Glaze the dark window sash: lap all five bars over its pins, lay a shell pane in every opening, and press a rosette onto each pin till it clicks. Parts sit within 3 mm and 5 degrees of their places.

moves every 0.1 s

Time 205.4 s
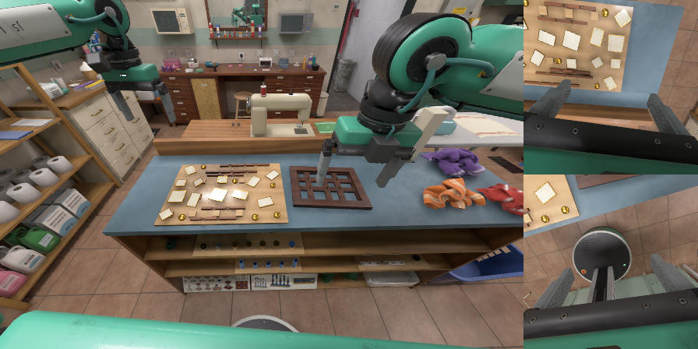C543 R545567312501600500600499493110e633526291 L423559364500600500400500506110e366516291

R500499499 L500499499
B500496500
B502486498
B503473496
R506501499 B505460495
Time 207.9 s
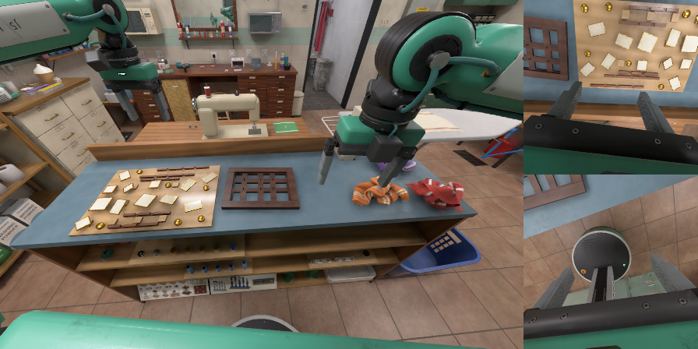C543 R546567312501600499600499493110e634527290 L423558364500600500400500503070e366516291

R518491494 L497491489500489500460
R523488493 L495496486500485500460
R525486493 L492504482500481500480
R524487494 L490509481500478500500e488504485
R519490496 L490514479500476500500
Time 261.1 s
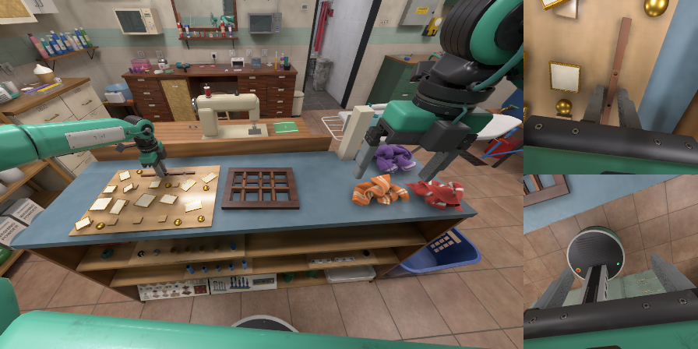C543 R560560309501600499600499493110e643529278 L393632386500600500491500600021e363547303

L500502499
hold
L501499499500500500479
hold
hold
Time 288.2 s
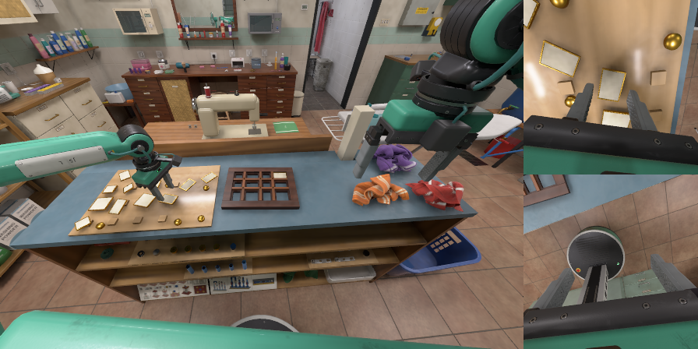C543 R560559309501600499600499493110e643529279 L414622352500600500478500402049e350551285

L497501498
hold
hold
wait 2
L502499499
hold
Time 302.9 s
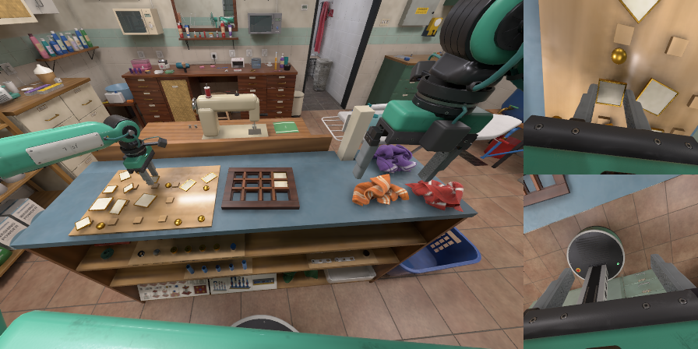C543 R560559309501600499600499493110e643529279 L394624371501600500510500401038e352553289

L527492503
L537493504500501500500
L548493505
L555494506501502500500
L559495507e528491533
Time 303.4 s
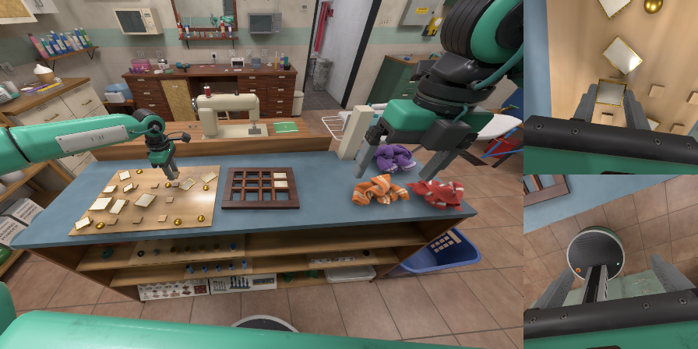C543 R560559309501600499600499493110e643529279 L413621373500600500509500400038e359549299

L560496507
L559496506500501500500
L558498506
L558499506500502499500
L558500506
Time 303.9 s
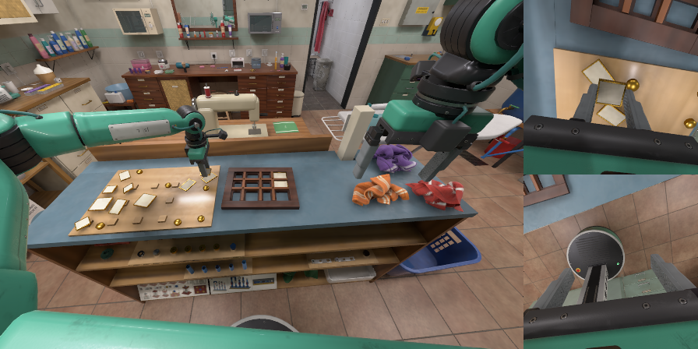C543 R560559309501600499600499493110e643529278 L447620378500600500506500400038e376547316

L558500506500502500500e543498529
L558502507e547497528
L558503507
L558504506501501499500
L557505506501502499500
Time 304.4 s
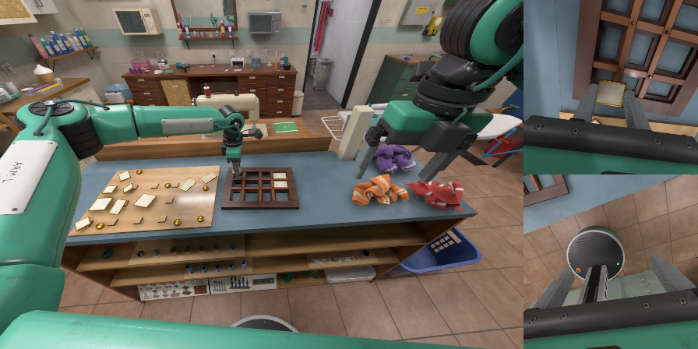C543 R560560309501600499600499493110e643529278 L474622381500600500504500400038e399547329

L556506506
L550506505500501500500
L543505505500501500500
L533505503
L525505502501501499500
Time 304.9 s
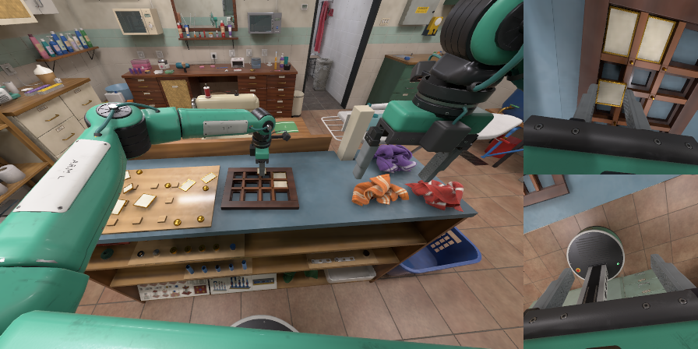C543 R559560309501600499600499493110e643529278 L500625384500600500502500400038e421551336

L515504501501501499500
L509503500
L503502500
hold
hold
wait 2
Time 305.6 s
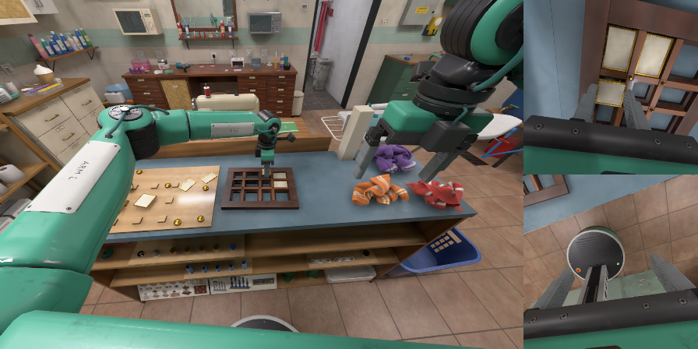C543 R560560309501600499600499493110e643529278 L504627385500600500501500400038e426552336

hold
L497499499
hold
hold
hold
L499502499
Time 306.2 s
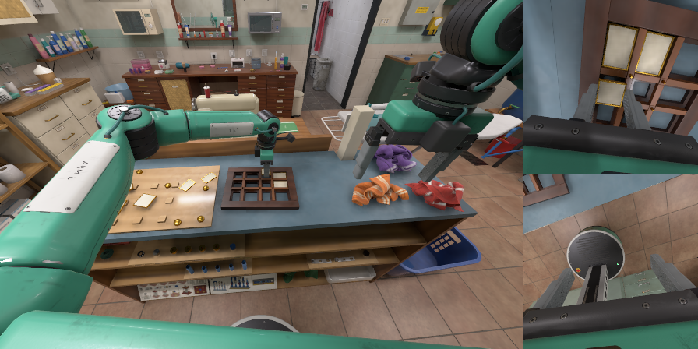C543 R560560309501600499600499493110e643529278 L503627385500600500501500400038e426552336

L499505499
L499507499
L499506499
L499505499
L499503499
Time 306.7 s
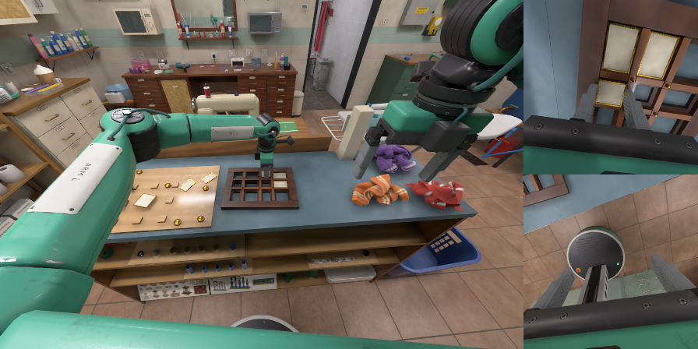C543 R560560309501600499600499493110e643529278 L503630385500600500501500400038e426554337

hold
hold
hold
L499499499500500500510
L499499499500500500507
hold
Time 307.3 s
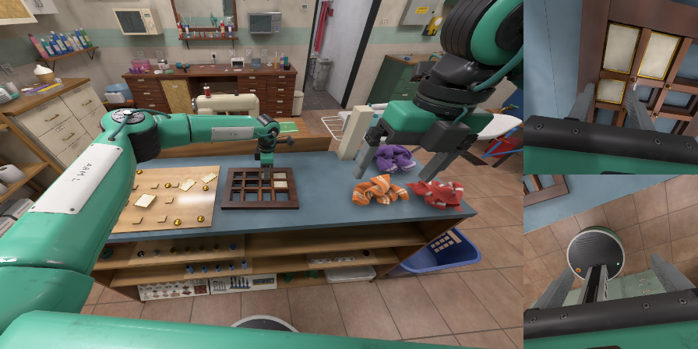C543 R560560309501600499600499493110e643529278 L503631385500600500501500400045e426554337

hold
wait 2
L499487498
L498476498
L492477499500502500500
L485487499500505500522e488492497
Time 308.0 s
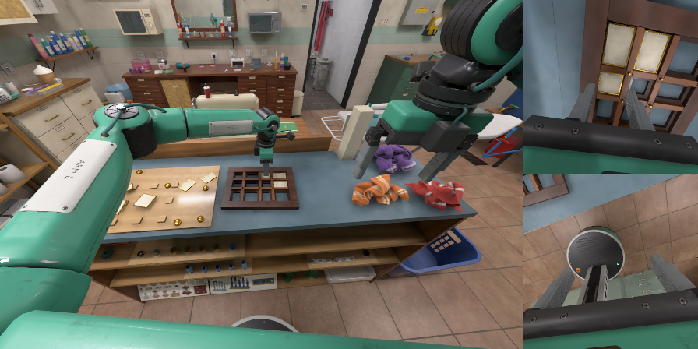C543 R560560309501600499600499493110e643529278 L502624385500600500500500400045e424551336

L473492499500508500500e479494496
L464492498500511500500e471494494
L454494497500514500500
L447495496500516500500
L443496497500517500500
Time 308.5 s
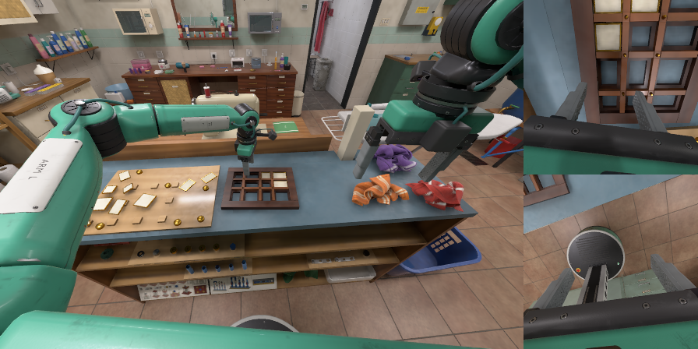C543 R560560309500600499600499493110e643529278 L483621384500600500479500402067e407548332

L443498497500517500500
L444501497500517500500
L446504496500517500500
L452505497500517500500e470503484
L459505497500516501500
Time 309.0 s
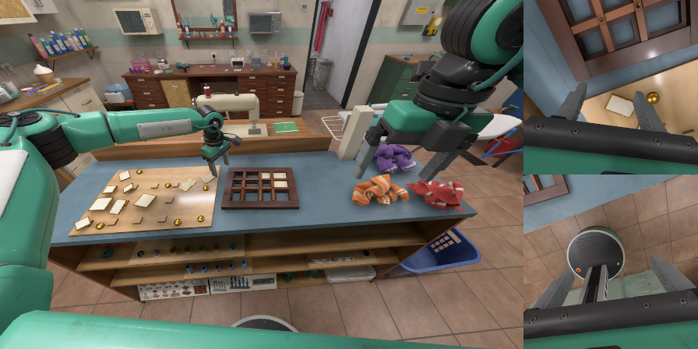C543 R560559309501600499600499493110e643529278 L455622383501600500450501413067e386549322

L467505498500514501500
L475506498500511500500
L484505498500508500500
L491503499500505500500
L496501499
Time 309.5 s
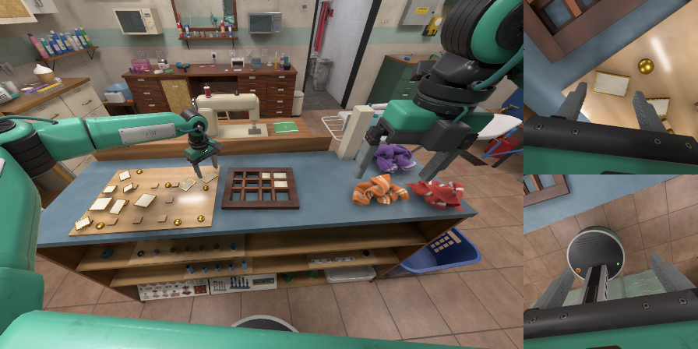C543 R560559309501600499600499493110e643529278 L444625382500600500435500424067e378551318

hold
hold
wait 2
L501499499
hold
L501499500
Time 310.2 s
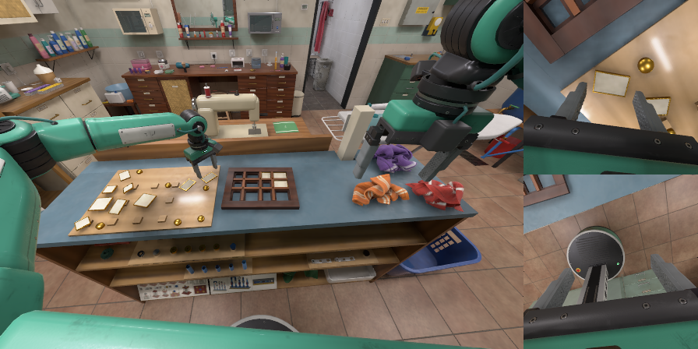C543 R560559309501600499600499493110e643529278 L443625382500600500435500424067e378551318

hold
L500499499
hold
L500503499
L500511499
L500517498
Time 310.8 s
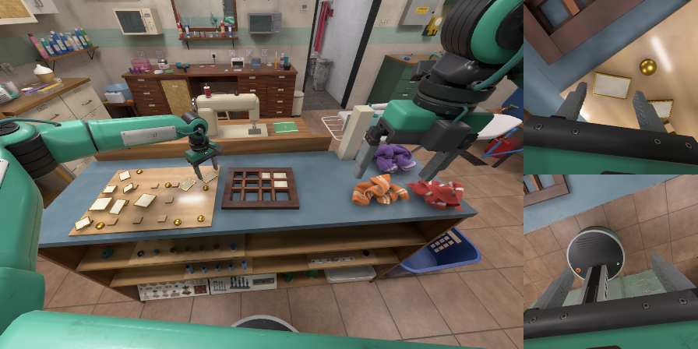C543 R560559309501600499600499493110e643529278 L443628382500600500435500424067e378552318

L500516498
L500510499
L500504499
L500501499
hold
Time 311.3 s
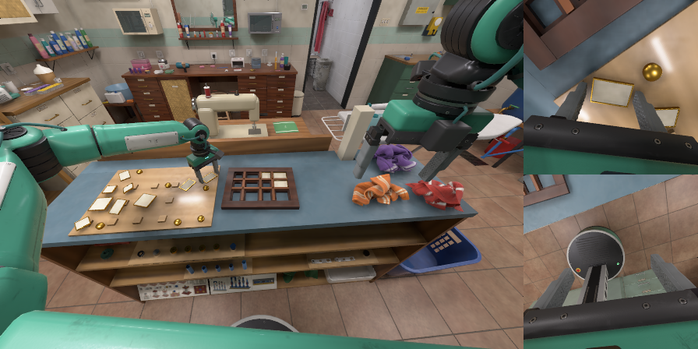C543 R560559309501600499600499493110e643529278 L443632382500600500435500424067e379554318

L499500499500500500496
hold
L500499499500500500496
hold
L500499499500500500496
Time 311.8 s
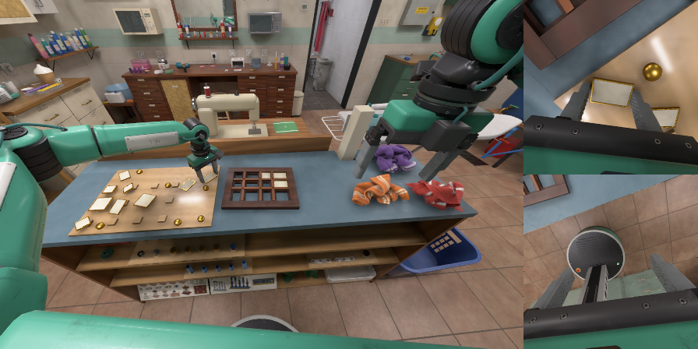C543 R560559309501600499600499493110e643529278 L443632382500600500435500424056e379555318

hold
L500499499500500500496
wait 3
L500487499
L500476498
L505477496500498500500
